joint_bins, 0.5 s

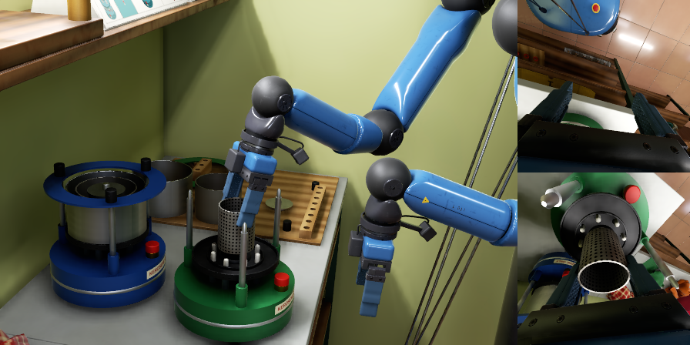R joints -42 34 83 -3 -102 11, 528 172 213, 24 14 -96, -50 87 0, 68. L joints 6 -25 135 0 -106 -6, 282 235 100, 6 0 -100, 0 100 0, 94. Torso joints 731. Base. Camera 429 1271 719, 5 -93 -36, -100 -8 5

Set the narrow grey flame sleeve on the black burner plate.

128 125 126 127 134 128 158 128 128 128 128 128 128 255 128 128 128 128
